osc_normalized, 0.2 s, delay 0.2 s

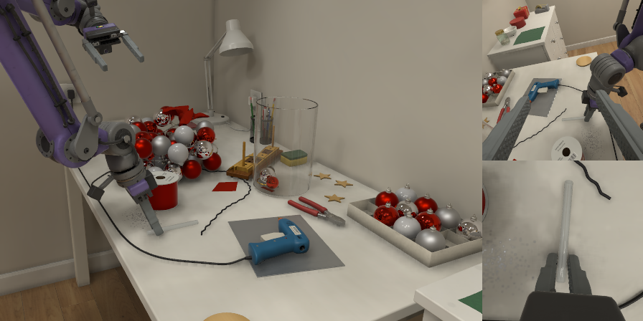R 397 -20 14, 36 0 -93, 0 -100 0, 13. L 390 170 366, 16 -89 -43, -98 -9 -18, 80. Camera 109 -889 496, 47 82 -33, 87 -49 3

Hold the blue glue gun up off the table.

[0.000, -0.001, 0.044, 0.000, 0.000, 0.000, 1.00, 0.020, -0.028, -0.024, 0.019, 0.004, 0.000, -0.32]
